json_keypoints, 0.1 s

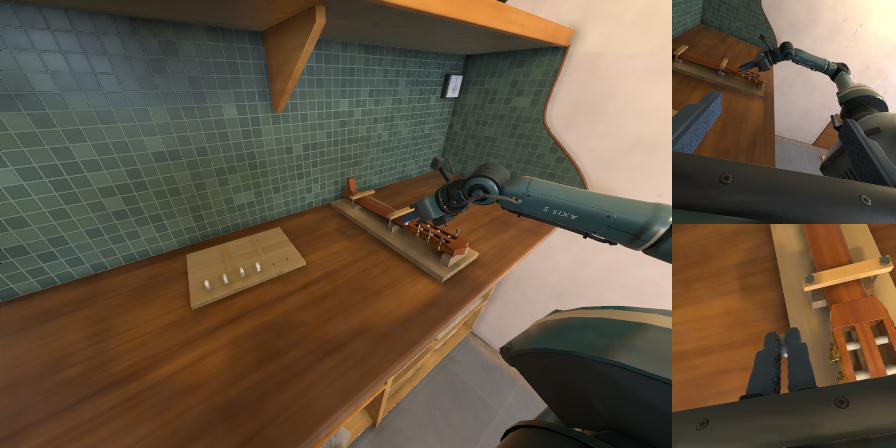R 485 -433 131, 71 9 -69, 14 -99 1, 8. L 347 164 381, 2 -99 -13, -98 -5 19, 110. Base. Head -26 32. Camera 110 -39 429, 76 -37 -53, -44 -90 0
{"right": {"points": [399.6, -444.1, 213.9, 483.5, -419.3, 130.6, 487.3, -446.9, 130.9]}, "left": {"points": [343.9, 283.3, 397.0, 283.1, 161.1, 393.4, 410.6, 167.5, 369.0]}, "base": [0.0, 0.0, 0.000], "head": [-0.453, 0.558]}

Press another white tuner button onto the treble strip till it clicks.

{"right": {"points": [382.4, -496.2, 218.9, 466.6, -474.8, 135.6, 469.5, -494.6, 135.8]}, "left": {"points": [343.7, 283.0, 396.8, 283.0, 160.8, 393.2, 410.5, 167.3, 368.8]}}
